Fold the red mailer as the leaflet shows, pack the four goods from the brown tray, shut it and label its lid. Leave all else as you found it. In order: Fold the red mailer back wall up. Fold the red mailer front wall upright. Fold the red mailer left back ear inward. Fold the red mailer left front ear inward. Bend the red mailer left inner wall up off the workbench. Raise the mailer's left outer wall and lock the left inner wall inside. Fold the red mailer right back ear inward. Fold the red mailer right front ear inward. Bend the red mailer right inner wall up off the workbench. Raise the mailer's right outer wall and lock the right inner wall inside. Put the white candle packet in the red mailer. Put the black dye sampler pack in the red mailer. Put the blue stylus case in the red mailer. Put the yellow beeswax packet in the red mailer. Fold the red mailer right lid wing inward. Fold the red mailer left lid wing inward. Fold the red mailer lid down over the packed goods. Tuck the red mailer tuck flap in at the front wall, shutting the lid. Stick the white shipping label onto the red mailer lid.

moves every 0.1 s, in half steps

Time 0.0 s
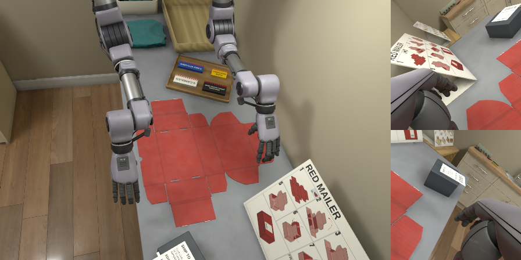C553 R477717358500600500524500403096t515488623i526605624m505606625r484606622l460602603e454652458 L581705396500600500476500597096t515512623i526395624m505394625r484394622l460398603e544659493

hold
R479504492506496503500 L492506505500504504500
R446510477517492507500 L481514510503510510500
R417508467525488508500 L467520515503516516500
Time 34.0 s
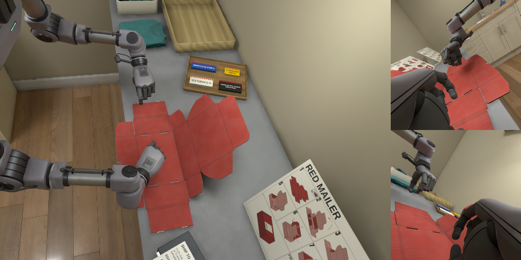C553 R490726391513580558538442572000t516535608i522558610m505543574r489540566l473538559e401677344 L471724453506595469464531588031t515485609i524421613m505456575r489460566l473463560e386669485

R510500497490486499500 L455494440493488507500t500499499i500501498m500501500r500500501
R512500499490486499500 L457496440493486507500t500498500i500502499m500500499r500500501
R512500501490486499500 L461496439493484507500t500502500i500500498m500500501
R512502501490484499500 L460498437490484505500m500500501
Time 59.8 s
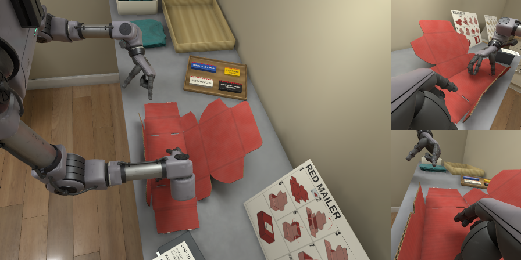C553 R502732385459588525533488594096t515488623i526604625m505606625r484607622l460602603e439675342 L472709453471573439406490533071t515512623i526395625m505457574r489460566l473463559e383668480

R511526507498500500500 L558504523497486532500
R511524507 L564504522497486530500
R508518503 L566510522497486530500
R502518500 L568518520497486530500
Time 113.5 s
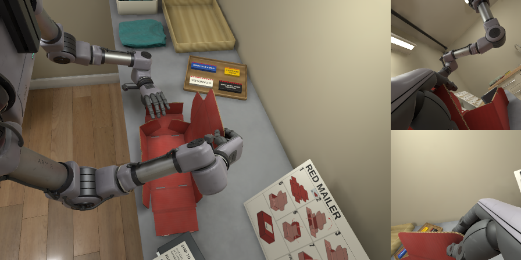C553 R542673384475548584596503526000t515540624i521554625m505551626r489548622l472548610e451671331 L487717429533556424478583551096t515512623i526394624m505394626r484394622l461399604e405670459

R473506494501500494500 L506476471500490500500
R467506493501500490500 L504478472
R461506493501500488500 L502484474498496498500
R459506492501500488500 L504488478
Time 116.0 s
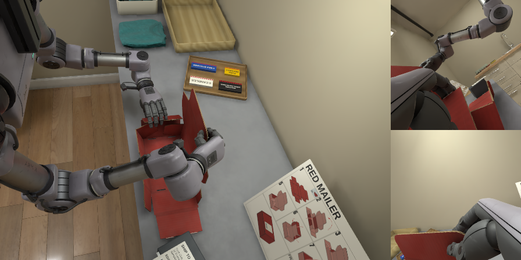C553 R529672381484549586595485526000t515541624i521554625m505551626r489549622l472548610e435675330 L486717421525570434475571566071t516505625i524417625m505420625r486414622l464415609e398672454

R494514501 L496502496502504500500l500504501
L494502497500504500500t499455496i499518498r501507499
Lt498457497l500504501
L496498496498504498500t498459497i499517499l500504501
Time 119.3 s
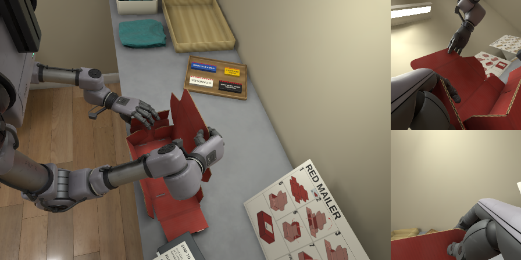C553 R529672382484549586595484526000t515541624i521554626m505551626r489549622l472549610e435675330 L480717416567570476436571530063t513500625i523424625m505421624r484396620l464417609e361666429

L509516493486516495500m500506499
L515516491485522493500
L519518490485524491500r501508502
L515520489488522495500t507468495i499509499m500499500
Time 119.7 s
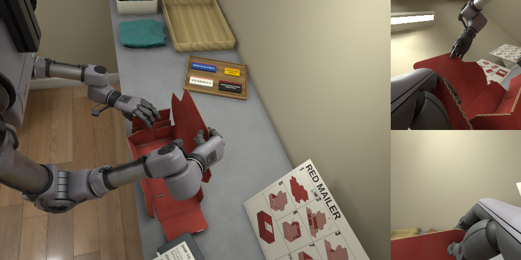C553 R529672382484549586595484526000t515541624i521554626m505551626r489549622l472549610e435675330 L482715417569565467443576531044t511487625i523428623m505427623r484400621l465420610e364667437

L505524488492516499500t505481498i500505501m500497501l499498499
Lt503493499i500500501m500495501r500503500
Lt500511502i501493502m500500502r502518500l500502500
Lt500515502i501488502m500498502r502517500l500500499
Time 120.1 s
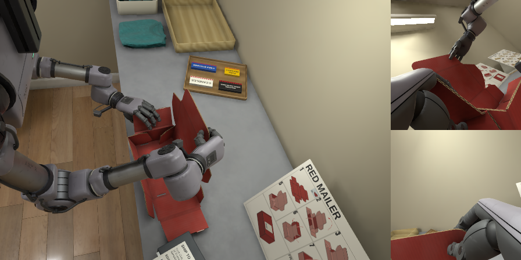C553 R529672382485549586595484526000t515542624i521554626m505551626r489549622l472549610e435675330 L483717416568563463445577531035t515475624i523428625m505422625r485408622l465422610e367668439

Lt500512501i501487501m500497502r501516499l499498500
Lt500507500i501490500m500495501r501512498l499495499
Lm500497500r501511499l499494500
R498500496500500500500 L498500496500500500500m500498499
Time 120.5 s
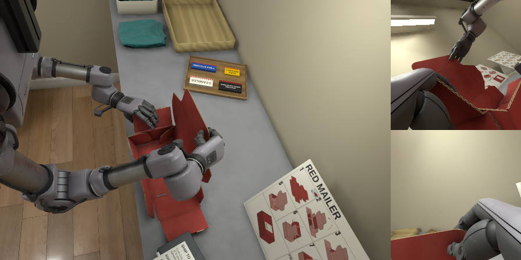C553 R529672382484549586595484526000t515541624i521554626m505551626r489549622l472549610e435675330 L483717416568563462446578532054t515486625i524415626m505419626r486419620l466424609e367668439

Lr501509500l499493499
R500502498 Li500503500m500501499l498492499
Li500505500r501506501l498491499
hold
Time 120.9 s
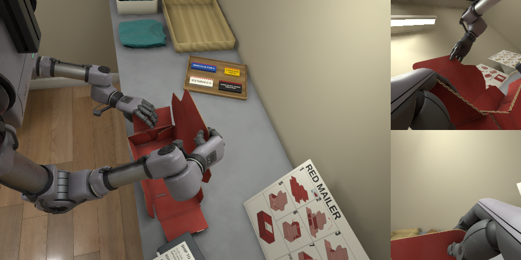C553 R529672382484549586595484527000t514541624i521554626m505551626r489549622l472548610e435675330 L483716416568563463445578531054t515487624i524417626m505419625r486421621l466424610e367667439

Rt502534482m500485491r501493497l501496498 Lm500501500r500505501l498489499
Ll497488498
Lr500505500l497487498
Ll497486498
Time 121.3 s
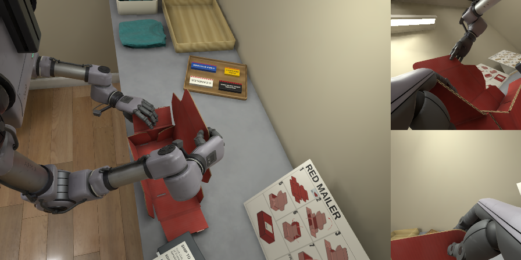C553 R529672382484549586595484527000t514541624i521554626m505551626r489549622l472548609e435675329 L482716416568563463445578531052t515487624i524419626m505419625r486420621l466423610e366667439

Ll497486497
R500500498500500500500 L500500498500500500500l497485497
Lr501506501
Ll497486497
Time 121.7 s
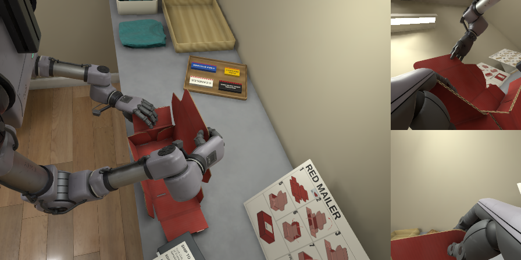C553 R529672382484548586595484527000t514541624i521554626m505551626r489549622l472548609e435675329 L482716416568564464444577531052t515487624i524419626m505419625r486419621l465421610e366667439

hold
Ll497486497
hold
R500500498498502502500 L506504495500504498500l497485496
R498502496496502502500 L512506499500508498500
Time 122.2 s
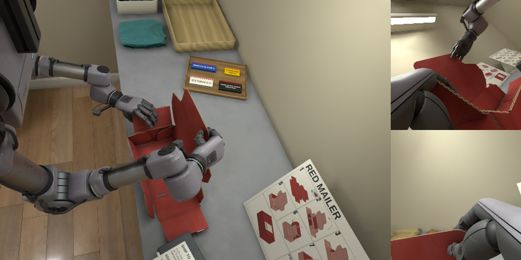C553 R529672382484548586595484527000t514541624i521554626m505551626r489549622l472548609e435675329 L482716417568564464444577531052t515487624i524419626m505419625r486419622l465420610e366667440

R498500496496502502500 L514506501500510498500r501507500
R498502498 L516506503502510498500
R498502502498502504500 L516504505502510498500r501508500
R500502504 L521504508500512498500l497485497
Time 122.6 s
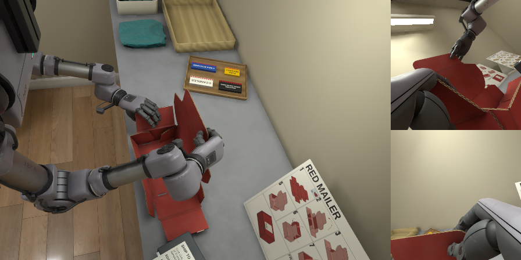C553 R529672381484549585595485526000t514541624i521554625m505551626r489549622l472549609e435675330 L485717418567564461446577534052t515487624i524419626m505419625r486418622l465420609e370668442

R503502506498500504500t504534482r501492496 L521504512500512498500r501509500
R503504508498500504500 L521504516500514500500
R505506510498502504500 L522504518500514500500l497484496
R505506514498500504500 L524502522500514500500
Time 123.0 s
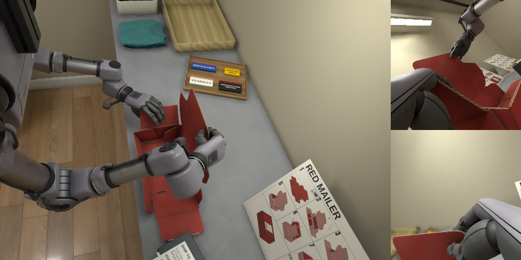C553 R530671382484550585596488526000t514541624i521554625m505551626r489548622l472547609e437675331 L489717422564564457449577538052t515487624i524419626m505419625r486419622l465419610e375669447

R505506516498500504500i498478489l500499500 L524502522498514500500
R505506516498500504500 L522502524498514500500
R503506512 L516502517500512500500
L508502505r501509500
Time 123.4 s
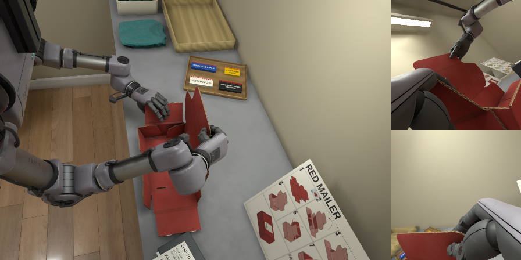C553 R532671384483550585596490526000t515541624i521554625m505551625r489548622l472546609e438674334 L492717426560564452451577541052t515487624i524419626m505419625r486419622l465419610e382670452

hold
hold
R498506504 Lt500501500i500499500m500499500r501508500l496484495
R498508502 L503502494t500505500i500496500m500495500r500504500l496480494
R498510502 Lt500508500i501493500m500492500r500500501l495476492
